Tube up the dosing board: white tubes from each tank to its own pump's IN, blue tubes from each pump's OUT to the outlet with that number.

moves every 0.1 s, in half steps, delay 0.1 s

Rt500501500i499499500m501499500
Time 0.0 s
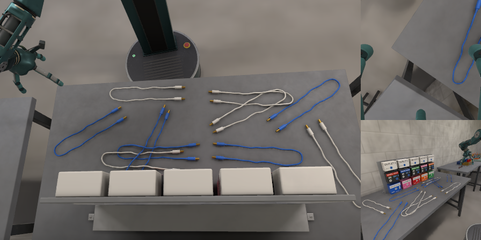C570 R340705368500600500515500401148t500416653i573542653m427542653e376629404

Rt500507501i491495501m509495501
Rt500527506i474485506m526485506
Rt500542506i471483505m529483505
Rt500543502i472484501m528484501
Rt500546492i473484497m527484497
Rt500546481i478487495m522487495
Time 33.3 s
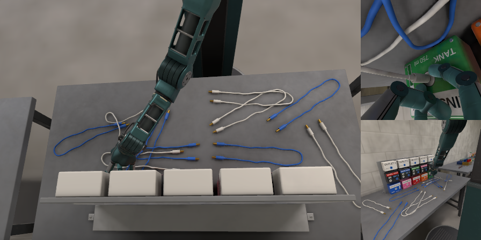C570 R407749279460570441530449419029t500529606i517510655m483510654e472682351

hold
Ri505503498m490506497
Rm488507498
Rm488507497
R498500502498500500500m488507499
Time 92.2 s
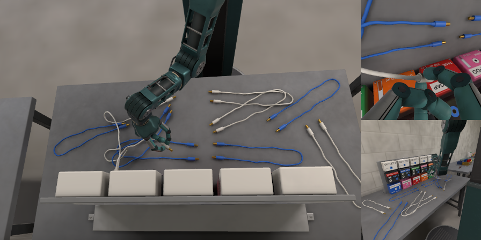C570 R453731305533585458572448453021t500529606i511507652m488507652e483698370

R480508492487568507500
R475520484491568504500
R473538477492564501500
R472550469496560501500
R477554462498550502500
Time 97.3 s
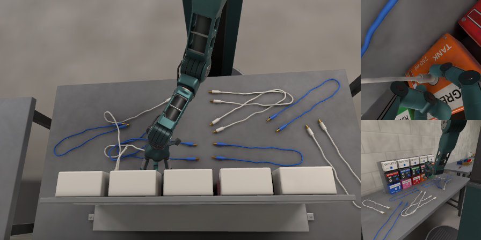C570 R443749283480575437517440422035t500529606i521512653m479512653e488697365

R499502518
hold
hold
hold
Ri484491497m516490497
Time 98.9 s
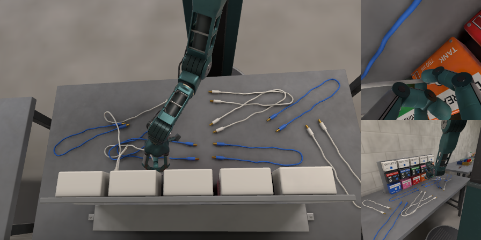C570 R443749284480576438517440422016t500529606i509505647m492505648e488697365

R501498471i479488483
R499496464i479488482m521488482
R500496457
R500496457
hold
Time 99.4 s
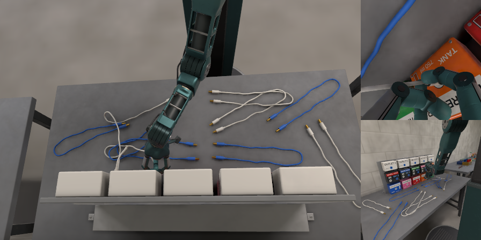C570 R443750284480577439516441421015t500529607i508505644m492504645e487696363

hold
R501492473
R501492484
R501492494
R503492504
R503494506i479488484
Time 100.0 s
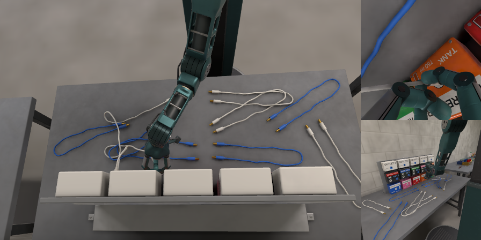C570 R443750284480576438516440422015t500529606i508505645m492504645e488697365

R501496508i479488483
R499496506
hold
Rm521488483
hold
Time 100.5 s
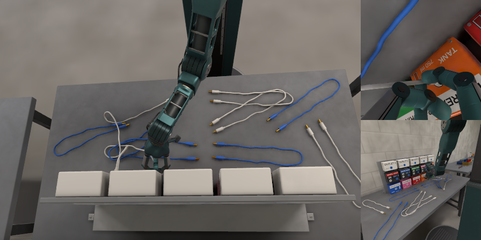C570 R443750284480575437517440422016t500529607i508505645m492505646e488698366

hold
R501496508
hold
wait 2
Ri512507507m488507507
hold
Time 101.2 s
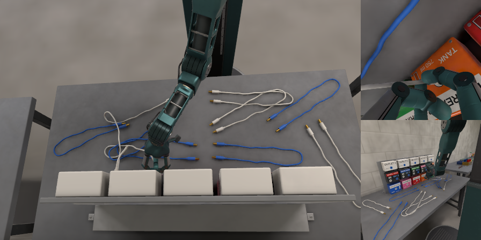C570 R443750284480575437517440422016t500529606i508505645m492505646e488698366

hold
hold
hold
hold
hold
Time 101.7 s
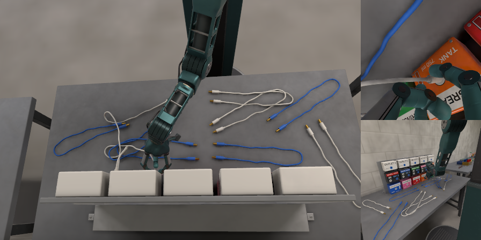C570 R443749285480575437517440422034t500529606i520512652m480511652e488698366

hold
hold
R504486511
R509470525500498500500
R520456539502486498500
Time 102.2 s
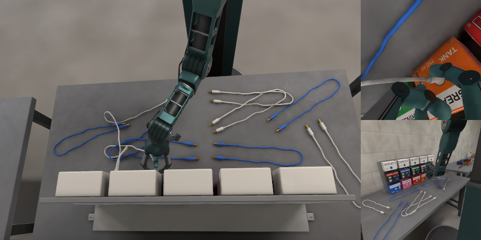C570 R443748286480575437517440422034t500529606i520512652m480511653e489698367

R529446545505470495500
R539446548507452495500
R543454543507438495500
R544466539507430495500
R541474535509428494500
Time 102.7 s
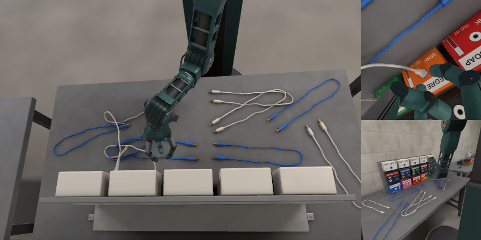C570 R452736297502578438538442428034t500529606i520512652m480511653e490701374

R542482531509426494500
R540490527509424494500
R537498526509424494500
R535506524511426492500
R535518524512432488500
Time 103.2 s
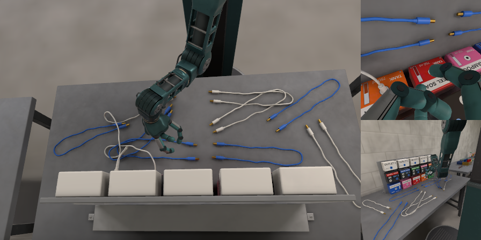C570 R465732306544581462575443466034t500529606i520512652m480511653e486700372

R532530520514440487500
R526542518514452487500
R519546513512466490500
R510548508507484495500
R502542502
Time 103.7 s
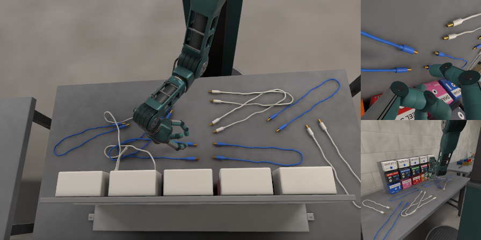C570 R472741312563578495577437493034t500529607i520512652m480511653e485698368

R500528500
R500510500
hold
hold
R503520504498512500500
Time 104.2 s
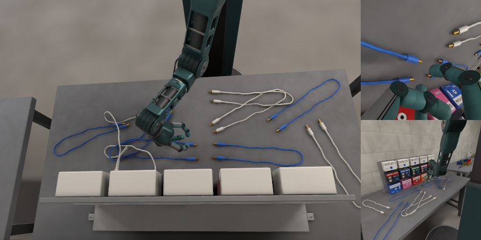C570 R472746312563578495577437493034t500529606i520512652m480511653e485698368

R505542505500522500500
R505554505500518498500
R500550500500510498500
R500542500
R500532500
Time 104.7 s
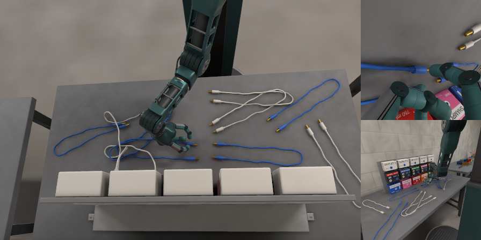C570 R472757312563577488575436484034t500529606i520512652m480511653e486699371

R500518500
hold
hold
hold
Ri483490496m517490495
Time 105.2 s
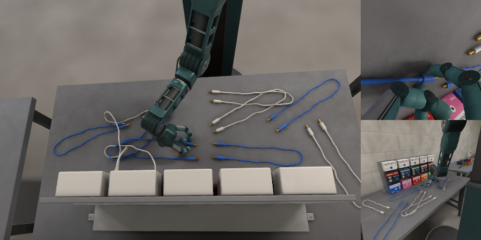C570 R472760312563577487575436484034t500529606i520512652m480511653e486699371

Ri482490495m518489494
Ri482490493m518489493
R500502502500500502500i480488489m520489490
Rm520488488
hold
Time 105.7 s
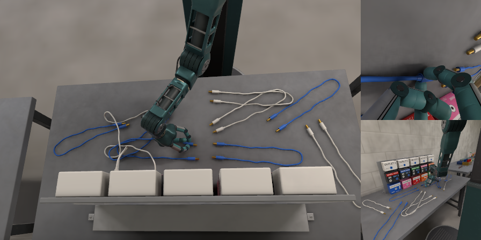C570 R472759312562577487576437484021t500529607i512507652m488507652e487700372

Ri480489488
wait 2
R500488500
R500470500
R500444500
R500430502
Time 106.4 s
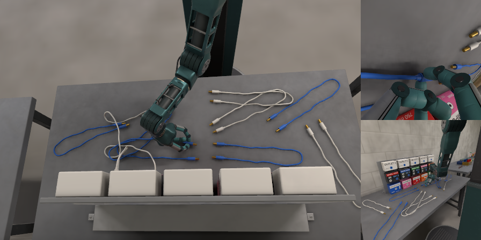C570 R472755312562578487576437484021t500529606i512507653m489507652e487700372

R500432500
R502446500
R502470500
hold
hold
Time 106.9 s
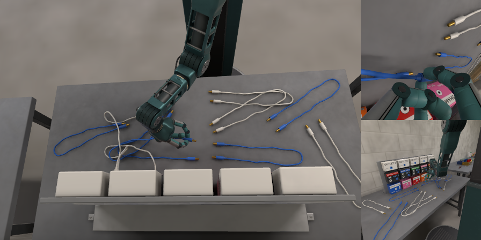C570 R473742312562578487576437484021t500529606i512507653m489507652e486699371

hold
R495498519498486500500
R490496543498472502500
R486494568498458502500
R483494583499448504500
R481498593499440504500
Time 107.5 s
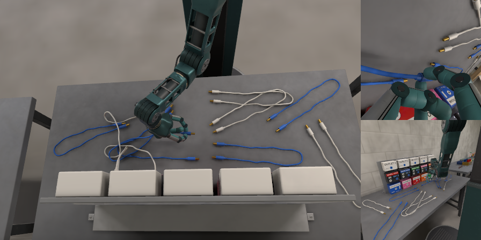C570 R471741322562578500578438502021t500529606i512507653m489507652e487701375

R482508597501438504500
R484526588503442504500
R485544574502450502500
R490560547502468502500
R494566522502484500500
